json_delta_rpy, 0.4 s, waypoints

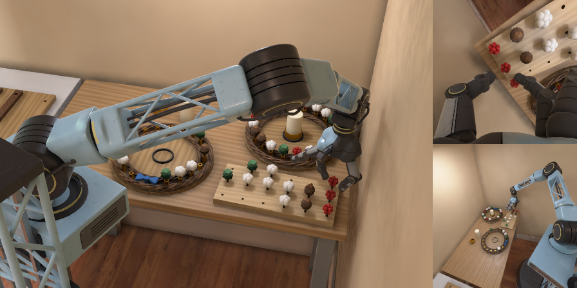R 718 -388 116, 0 1 -100, 21 98 1, 39, tips 0 -32 176, 30 125 157, 0 30 178, -30 122 160. Base. Camera -499 -821 1271, 63 44 -64, 57 -82 1

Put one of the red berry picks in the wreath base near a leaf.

{"arm": {"position": {"x": -0.3, "y": 1.3, "z": -52.4}, "grip": 0.26, "thumb": {"thumb_x": 0.0, "thumb_y": -0.1, "thumb_z": -0.1}, "index": {"index_x": 0.0, "index_y": -0.7, "index_z": 0.1}, "middle": {"middle_x": 0.0, "middle_y": -0.2, "middle_z": 0.2}, "ring": {"ring_x": 0.0, "ring_y": 4.4, "ring_z": -4.3}}}
